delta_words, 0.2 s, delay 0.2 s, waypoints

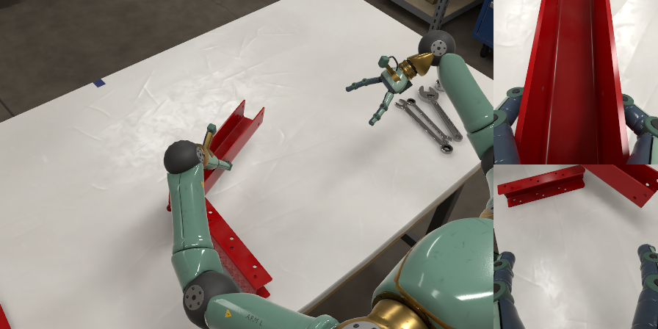R 264 809 926, -74 61 -26, -34 -1 94, 83, tips 0 -50 96, 0 49 97. L -14 906 859, 31 67 67, 89 4 -45, 42, tips 0 25 96, 0 -28 97. Camera 1043, 4 73 68, 100 -5 0

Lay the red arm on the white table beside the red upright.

R right 2 away 1 tipaway 0t500500500i500500500 L left 86 down 22 near 5 tipaway 2 ccw 14 tipleft 2 close 14t500464481i500548468
